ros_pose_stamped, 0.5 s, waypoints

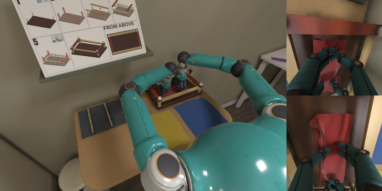R 603 -168 52, 0 -2 -100, -100 -6 0, 18, tips 0 -18 145, 12 17 146, -12 17 146. L 613 -41 59, 31 1 -95, 95 5 31, 0, tips 0 7 146, 12 -3 147, -12 -4 148. Base. Camera -29 322 719, 68 -24 -69, -36 -93 -3
right_pose: {position: {x: 0.6027, y: -0.1679, z: 0.0523}, orientation: {x: 0.727, y: -0.686, z: 0.006, w: 0.005}}
right_gripper: {position: 0.0181}
right_thumb: {thumb_x: 0.0000, thumb_y: -0.0181, thumb_z: 0.1454}
right_index: {index_x: 0.0115, index_y: 0.0170, index_z: 0.1464}
right_middle: {middle_x: -0.0115, middle_y: 0.0171, middle_z: 0.1464}
left_pose: {position: {x: 0.6130, y: -0.0408, z: 0.0589}, orientation: {x: 0.679, y: 0.717, z: 0.113, w: 0.112}}
left_gripper: {position: 0.0000}
left_thumb: {thumb_x: 0.0000, thumb_y: 0.0069, thumb_z: 0.1464}
left_index: {index_x: 0.0115, index_y: -0.0031, index_z: 0.1473}
left_middle: {middle_x: -0.0115, middle_y: -0.0039, middle_z: 0.1479}
base: {forward: 0.0000, left: 0.0000, turn_left: 0.000}

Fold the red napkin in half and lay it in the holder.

right_gripper: {position: 0.0185}
right_thumb: {thumb_x: 0.0000, thumb_y: -0.0178, thumb_z: 0.1457}
right_index: {index_x: 0.0115, index_y: 0.0177, index_z: 0.1469}
right_middle: {middle_x: -0.0115, middle_y: 0.0178, middle_z: 0.1469}
left_pose: {position: {x: 0.6045, y: -0.0410, z: 0.0535}, orientation: {x: 0.685, y: 0.724, z: 0.059, w: 0.059}}
left_thumb: {thumb_x: 0.0000, thumb_y: -0.0047, thumb_z: 0.1414}
left_index: {index_x: 0.0115, index_y: 0.0059, index_z: 0.1429}
left_middle: {middle_x: -0.0115, middle_y: 0.0068, middle_z: 0.1429}
base: {forward: -0.0001, left: 0.0000, turn_left: 0.000}
